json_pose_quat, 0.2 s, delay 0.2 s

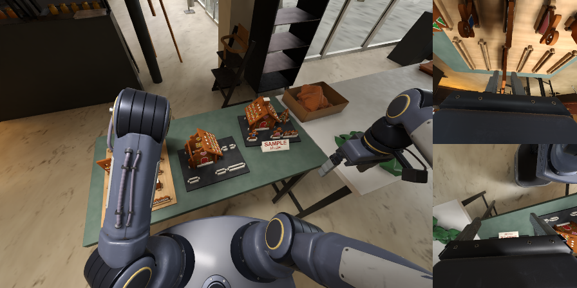R 215 -394 1119, 0 0 -100, 0 100 0, 110. L 484 315 928, -12 56 -82, -98 -20 0, 26. Base. Camera 45 -10 1538, 59 -7 -81, -12 -99 0
{"right": {"position": [0.215, -0.394, 1.119], "rotation": [0.001, 0.000, -1.000, -0.001], "gripper": 0.110}, "left": {"position": [0.484, 0.315, 0.928], "rotation": [0.189, -0.739, 0.603, 0.235], "gripper": 0.026}, "base": [0.000, 0.000, 0.000]}

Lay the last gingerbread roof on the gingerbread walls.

{"left": {"position": [0.481, 0.332, 0.904], "rotation": [0.189, -0.741, 0.601, 0.235], "gripper": 0.000}}
